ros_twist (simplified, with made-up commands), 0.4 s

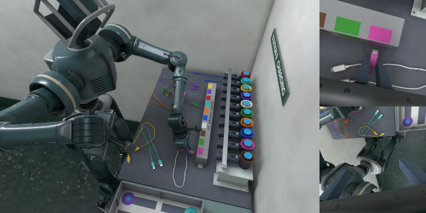R 355 -313 469, -28 52 -81, 14 -81 -57, 110. L 515 36 41, 33 6 -94, 18 -98 1, 14. Base. Camera 680 -649 1012, -30 65 -69, 91 41 -1

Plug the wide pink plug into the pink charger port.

right_twist: {linear: {x: 0.000, y: 0.000, z: 0.000}, angular: {x: 0.00, y: 0.00, z: 0.00}}
right_gripper: {position: 0.110}
left_twist: {linear: {x: 0.019, y: 0.006, z: 0.000}, angular: {x: 0.00, y: 0.00, z: 0.00}}
left_gripper: {position: 0.000}
cmd_vel: {linear: {x: 0.000, y: 0.000}, angular: {z: 0.000}}
